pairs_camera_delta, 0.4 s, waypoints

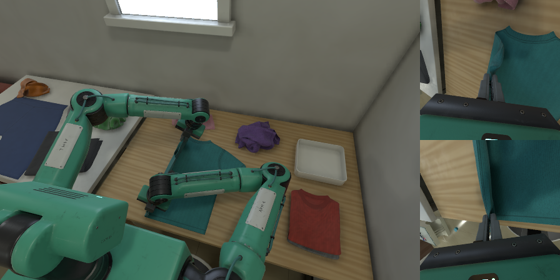R -233 255 860, -37 50 78, 88 44 14, 4. L -118 -7 982, -39 49 78, 88 45 15, 5. Base. Camera 871, -5 -64 -77

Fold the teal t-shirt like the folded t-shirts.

R: position x=+15 y=+8 z=+3 rotation rx=+1.7 ry=-4.7 rz=+3.8 grip=-4 | L: position x=+44 y=+26 z=+12 rotation rx=+1.9 ry=-4.6 rz=+3.7 grip=+2
